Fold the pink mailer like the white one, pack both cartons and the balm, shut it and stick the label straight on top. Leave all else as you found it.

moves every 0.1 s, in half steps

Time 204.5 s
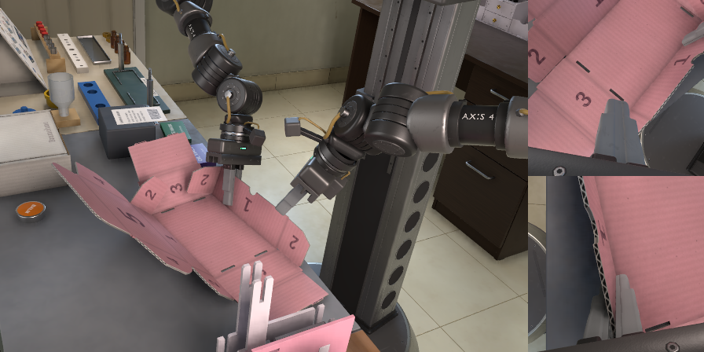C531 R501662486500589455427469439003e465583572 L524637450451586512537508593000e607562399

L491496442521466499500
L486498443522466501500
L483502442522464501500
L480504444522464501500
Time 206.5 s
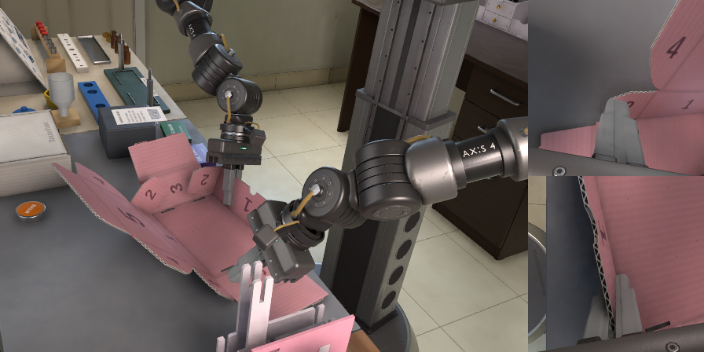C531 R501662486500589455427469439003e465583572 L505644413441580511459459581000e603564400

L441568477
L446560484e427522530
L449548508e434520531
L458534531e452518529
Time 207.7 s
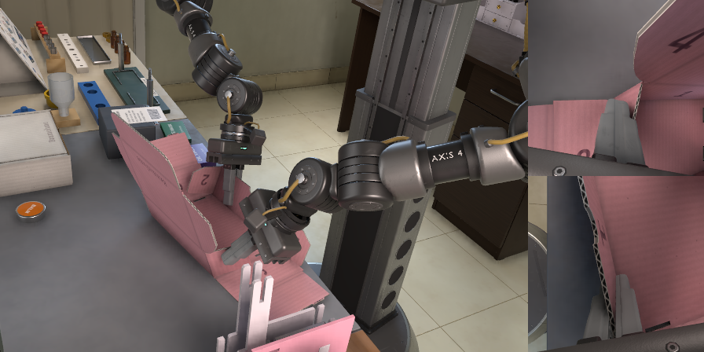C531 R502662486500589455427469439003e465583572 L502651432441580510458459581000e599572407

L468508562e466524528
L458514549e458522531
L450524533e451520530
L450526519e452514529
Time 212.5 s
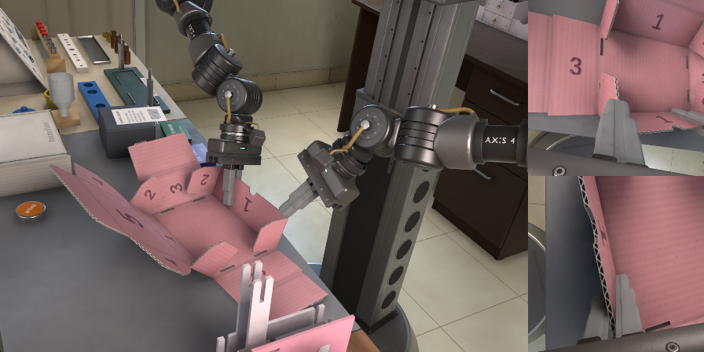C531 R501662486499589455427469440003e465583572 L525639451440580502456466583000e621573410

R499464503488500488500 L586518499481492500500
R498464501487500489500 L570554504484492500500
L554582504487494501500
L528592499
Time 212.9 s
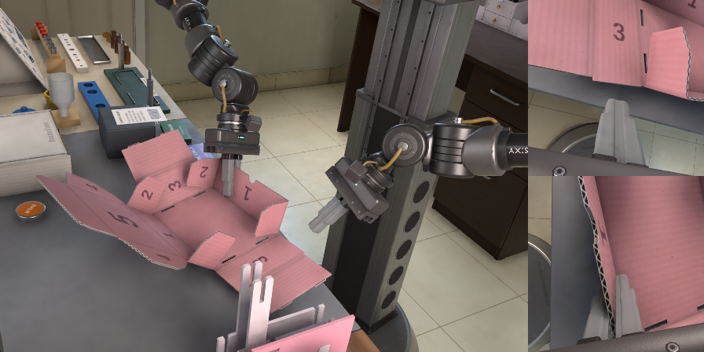C531 R501657487504586449425469441003e463582577 L540650452440580490452475584000e634577419

L500584488
L480562479
L471542476e466510498
L462520469
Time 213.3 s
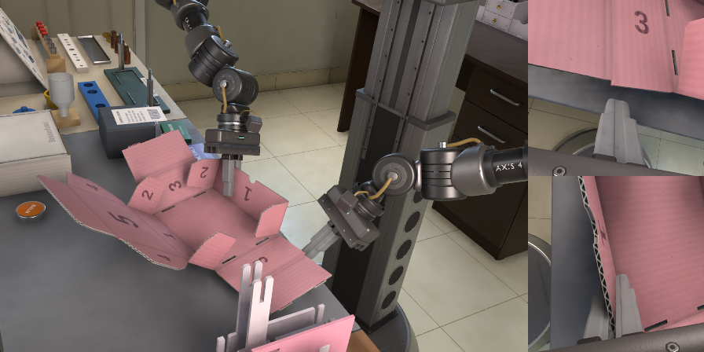C531 R501657486504586449425469441003e463582577 L537661448440579489452475584000e631581422

R500502500 L456506466
R500514500504500502500 L467500473
R502526499509500506500 L484498486
R505532501511496507500 L493498493
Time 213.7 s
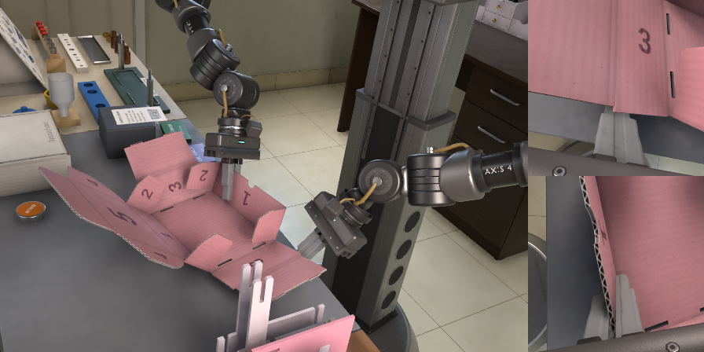C531 R501660486501587451425469442003e464583576 L532661444440579489452475584000e626581420

R504530502511496507500 L494494494
R501522506 L498484492
L499472494
R502512508507494503500 L489460505
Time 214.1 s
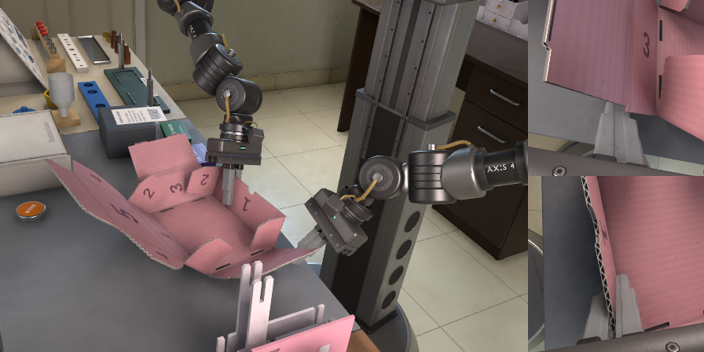C531 R501662485499588453425468442003e466584573 L532658443440580489452475584000e626580419

L478454521
R502510508 L467456534
L465464538e473514509
L466476537e471516513
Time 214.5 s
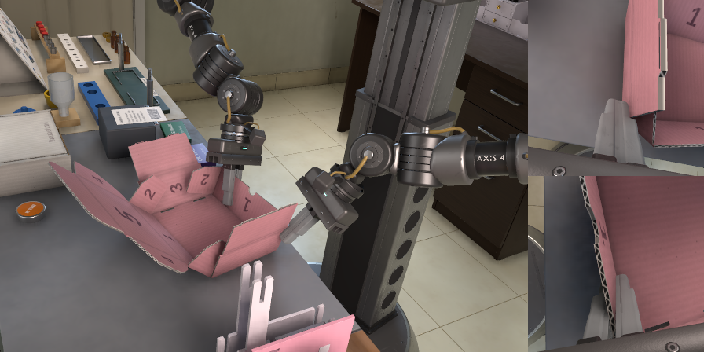C531 R501662486499589454426468441003e466584573 L526651449440579489452476584000e624581420

L471486534e472516515
L476494529
L480496521
L486498516
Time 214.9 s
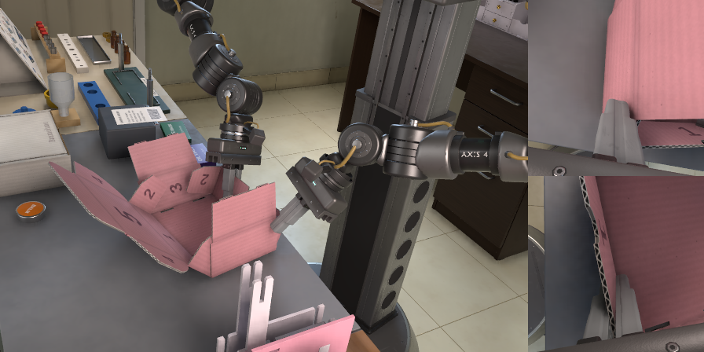C531 R501662486499589454426468441003e466583573 L522650453441580489452476584000e619584423

L497498507
L528508485501500502500
L561512470
L588500486
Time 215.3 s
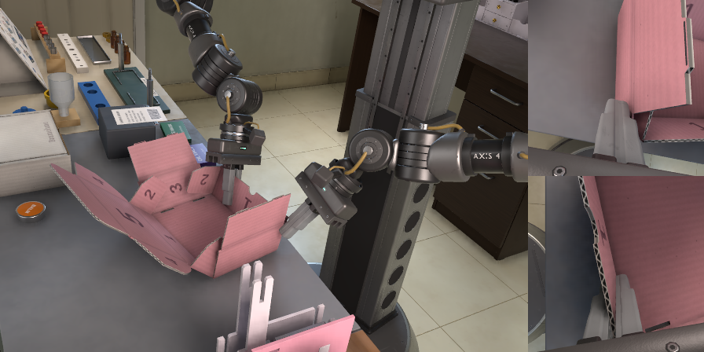C531 R501662486499589455427469440003e466583573 L529651450440579489452476584000e623582422

L587478515e569480498
L559474527
hold
hold
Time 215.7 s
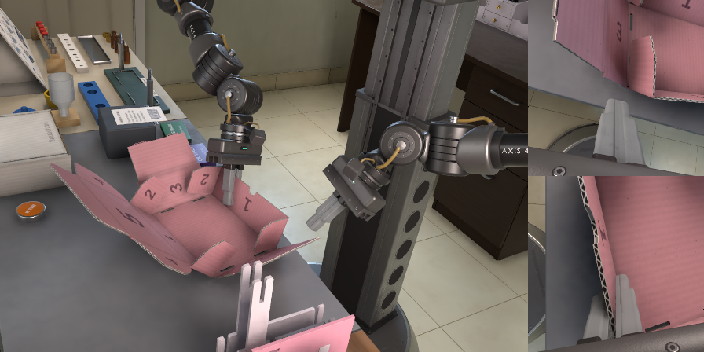C531 R501662486499589455427468440003e466584573 L539648454440579489452475584000e633580422

hold
hold
L493456507500500500540
L485416514497504499540
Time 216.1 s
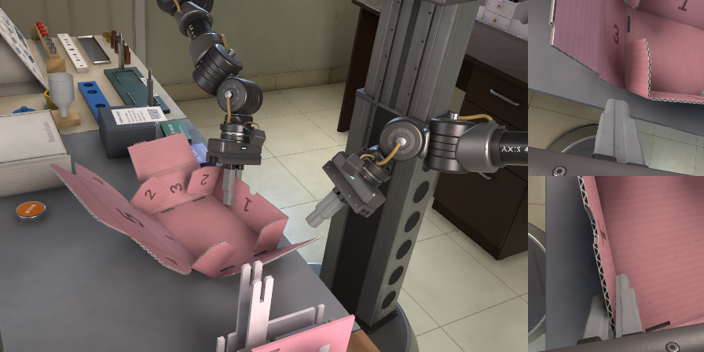C531 R501662486499589455427469440003e466584573 L538646454440579489452475584000e633580422

L475416508492520498540
L469452495485538495540
L466478483481550495540e447446420
L467484480480554494540e437442419
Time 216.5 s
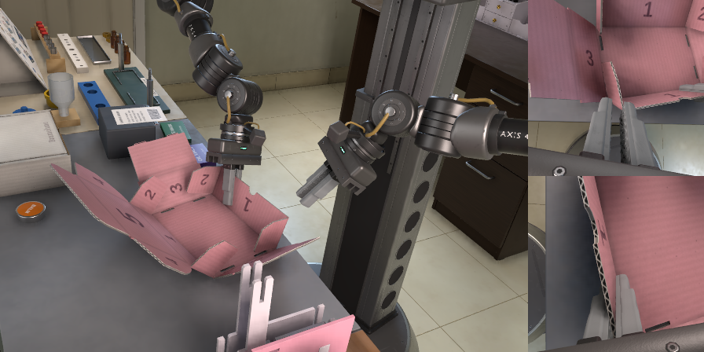C531 R501662486499589455427469440003e466584573 L532634454440580496474485595018e627574413

L467486480483556492540e427442427
L462486481484556489540e419446437
L460488477484554486540e407446444
L457492475485554483540
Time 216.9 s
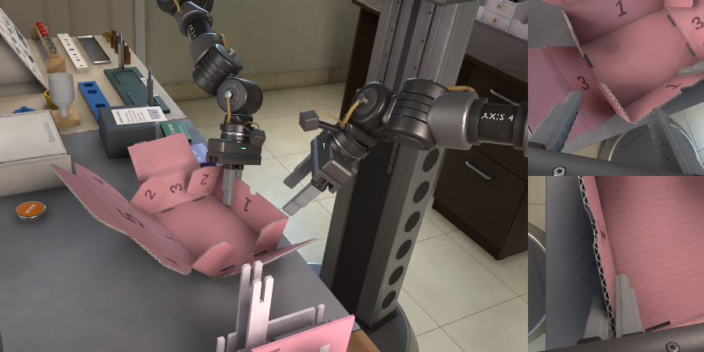C531 R501662486499589455427469440003e466584573 L525631451446584507509497600075e613564401

L453498470487554480540
L451502466488554477528
L449506466492552475500
L447510467492550472500
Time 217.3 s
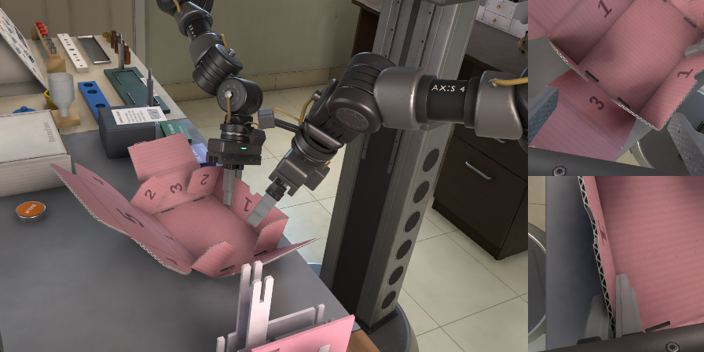C531 R501662486499589455427469440003e466584573 L515631445463591517542500591110e593556395

L449516466491550470500
L451522466491550470500
L454526467491548473500
L455530469492546475500
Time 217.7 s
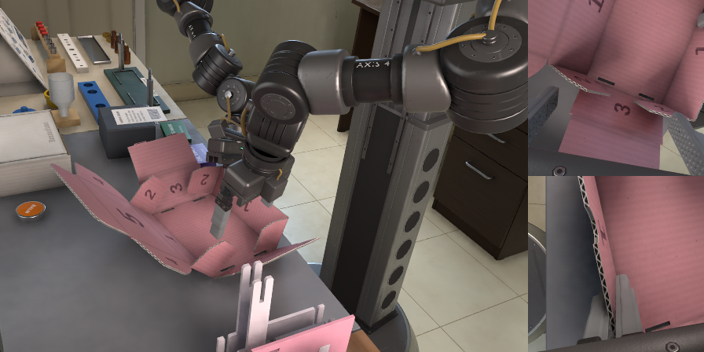C531 R501662486499589455427469440003e466584573 L506636438487597521569494572110e570549399

L463544474496534479500
L469558479500520484500
L484554489502506492500
R500506500503500498500 L498538501
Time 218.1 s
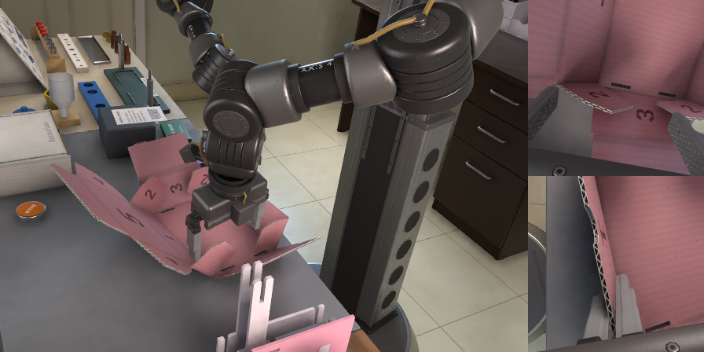C531 R501662486499589455427469440003e466584573 L501645435498598522577487563110e555550408

R499506498506500491500 L524516516e513508494
R499506498514500484500 L542502531498500501490
R499506498518500480500 L550496535
R498504497519500477500 L545502536500500500480
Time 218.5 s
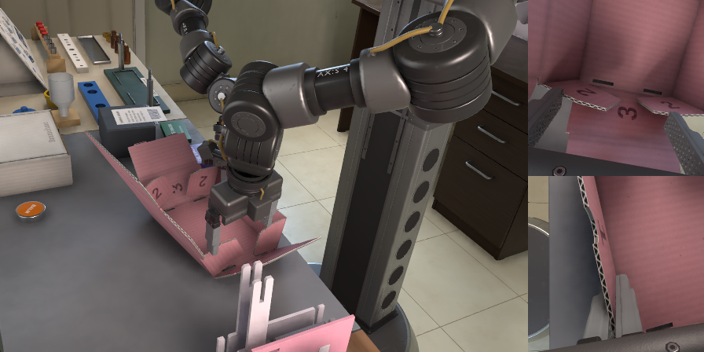C531 R501662486509592462424482437003e465583569 L508645441497598521577489563095e560551406

R498504497518500480500 L533510527
R498504497518500480500 L520514518498500501496
R498504497512500485500 L511518510494500506500
L507520507490500511497
